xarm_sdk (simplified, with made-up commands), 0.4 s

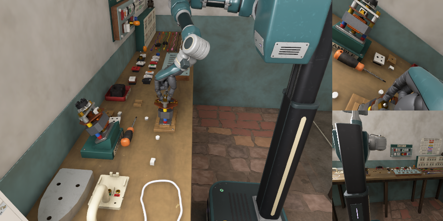R 432 84 934, 0 1 -100, 99 -15 0, 3, tips 14 34 124, 17 59 125, 7 45 63, -10 43 56, -22 42 51. Base. Camera 347 924 1375, 8 -86 -51, -100 -10 0
arm.set_servo_cartesian([432.1, 83.6, 934.4, -179.8, -0.5, 81.4])
arm.set_gripper_position(26)
arm.move_thumb(13.9, 33.9, 124.3)
arm.move_index(16.5, 58.9, 125.1)
arm.move_middle(6.7, 44.9, 62.9)
arm.move_ring(-9.7, 42.7, 56.2)
arm.move_little(-21.9, 41.6, 51.0)
base.move(0.0, 0.0, 0.0)

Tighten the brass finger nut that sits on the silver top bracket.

arm.set_servo_cartesian([432.6, 83.8, 934.2, -179.9, 0.0, 81.9])
arm.set_gripper_position(67)
arm.move_thumb(13.4, 30.0, 124.5)
arm.move_index(15.0, 62.0, 125.2)
arm.move_ring(-9.7, 41.3, 56.1)
arm.move_little(-21.7, 40.1, 51.1)
